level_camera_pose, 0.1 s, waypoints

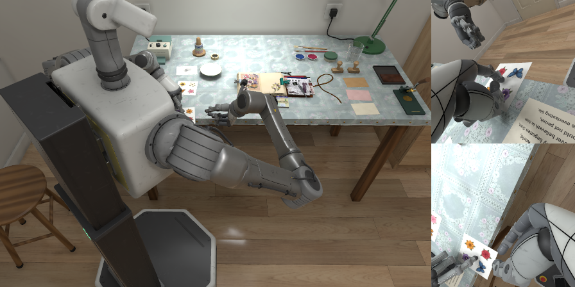R -29 839 914, -91 26 33, 34 91 22, 2, tips 17 37 132, 18 63 133, 7 47 79, -11 43 70. L -189 916 1032, 12 99 -8, -81 14 57, 0, tips 27 -85 101, 32 -120 131, 6 -44 70, -10 -41 64. Camera 1666, 0 75 67, 100 0 0
R493710479409526533534591522002t500500500i500500500m500500500r500500500 L453729508512599492419514557000t500500500i500500500m500500500r500500500

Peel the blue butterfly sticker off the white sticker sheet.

R484711478409514539518598505013t499492503i499509503m500500502r500501501 Lt500500501i499501500m501500499
